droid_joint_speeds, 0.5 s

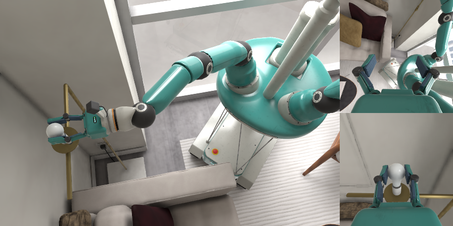R joints -3 47 32 78 -43 75, 772 -431 1397, 72 -69 4, -69 -72 2, 40. L joints 28 -9 87 36 95 118, 367 289 1334, 36 -72 -60, -67 -64 38, 96. Torso joints 580. Camera 800 -40 2063, -33 -23 -91, -56 83 -1

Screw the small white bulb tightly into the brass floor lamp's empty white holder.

[0.00, 0.01, -0.02, 0.00, 0.00, -0.01, 0.40, 0.00, 0.00, 0.00, 0.00, 0.00, 0.00, 0.00, 0.000]
